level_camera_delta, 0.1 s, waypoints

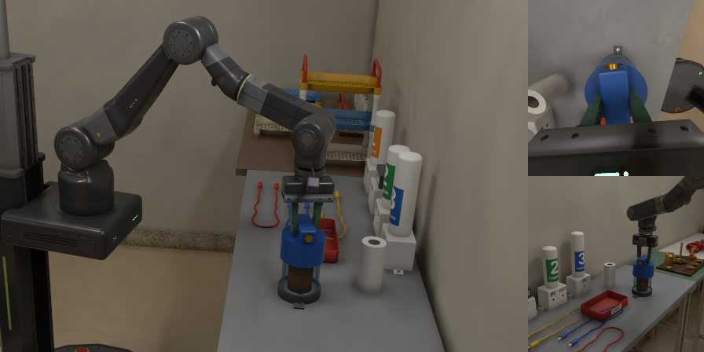R 134 730 1482, 0 100 0, -99 0 -13, 38. Camera 1743, 2 38 92, 100 -6 0

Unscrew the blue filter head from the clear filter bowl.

R501500500500502500520
